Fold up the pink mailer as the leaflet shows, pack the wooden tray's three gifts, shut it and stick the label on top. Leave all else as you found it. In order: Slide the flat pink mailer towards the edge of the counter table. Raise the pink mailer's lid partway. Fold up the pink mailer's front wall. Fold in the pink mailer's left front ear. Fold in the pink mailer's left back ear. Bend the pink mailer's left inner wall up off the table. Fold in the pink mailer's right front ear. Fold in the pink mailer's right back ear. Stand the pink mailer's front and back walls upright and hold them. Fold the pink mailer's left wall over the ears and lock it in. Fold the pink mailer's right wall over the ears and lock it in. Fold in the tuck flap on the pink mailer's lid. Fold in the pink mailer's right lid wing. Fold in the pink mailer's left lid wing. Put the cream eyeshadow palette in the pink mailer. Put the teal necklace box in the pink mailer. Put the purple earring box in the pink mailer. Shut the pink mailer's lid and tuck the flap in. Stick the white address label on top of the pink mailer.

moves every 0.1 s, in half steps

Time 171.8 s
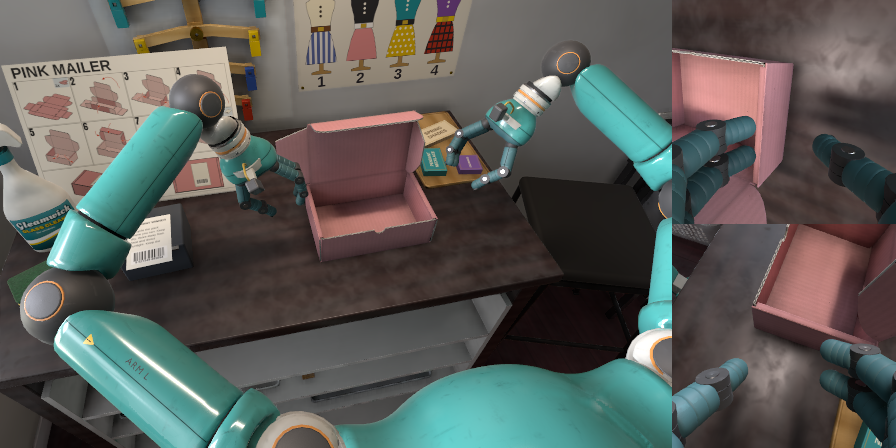C549 R567635396446581477443484580050t500466646i512533647m488533646e648620362 L480636375543590509414544473039t500529646i512473646m488473647e426613309

R487502494517470492500 L482498511485482484500
R487502494516470494500 L489500515482480485500
R485504493516470494500 L489500515484480486500
R485504493517470492500 L490500513484480486500
R486502492517470492500e476486509 L490502513484480486500
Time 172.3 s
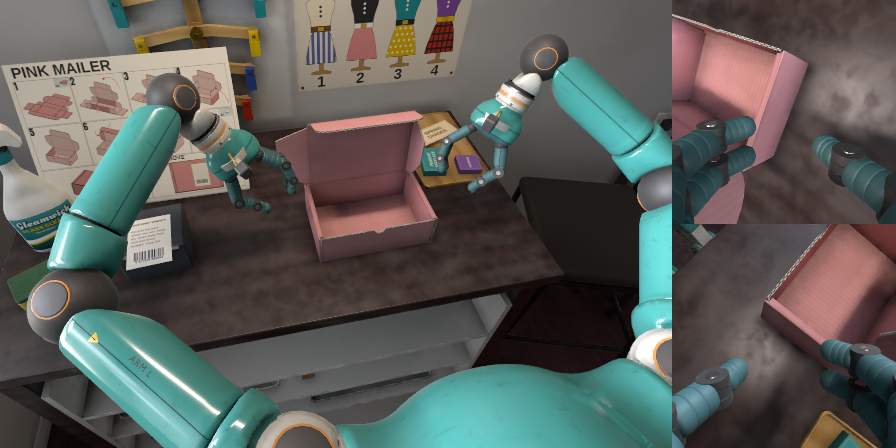C549 R563635394458588477421478557050t500466646i512533647m488533646e641619366 L477635379555584504428549451039t500529646i512473646m488473647e426615310

R486502492517468492500 L492502514484480486500
R487504494519470493500 L492500514484478486500
R487504494519470493500 L490500513484478486500
R488502492517470492500 L490500513484480486500
R486502492516470494500 L490500513484480486500
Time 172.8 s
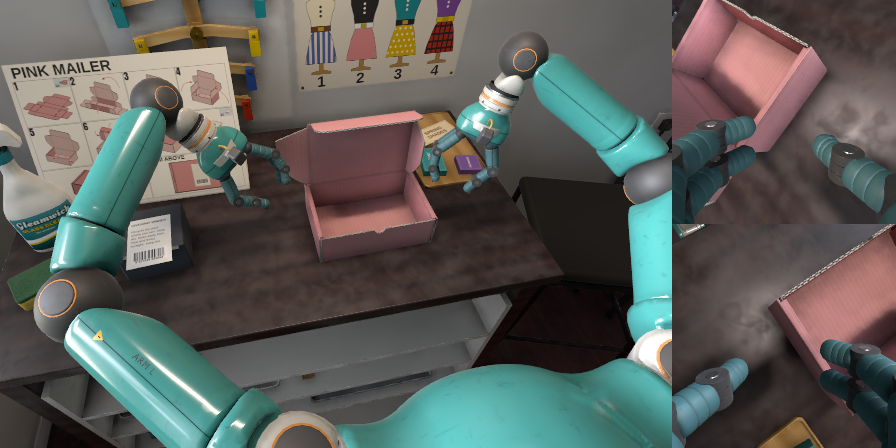C549 R560636392471594482407476527050t500466646i512533647m488533646e634616368 L475635383565576504447549431039t500529646i512473646m488473647e426617311

R486504492516470494500e486480502 L490500513482480485500
R488504492517470492500e487474501 L490500513484480486500
R486502492517470492500e487476501 L490500513484480486500
R486504492517470492500e487476499 L490500513484480486500e499500502
R485504493516470494500e487478499 L492502514484480486500e499508497
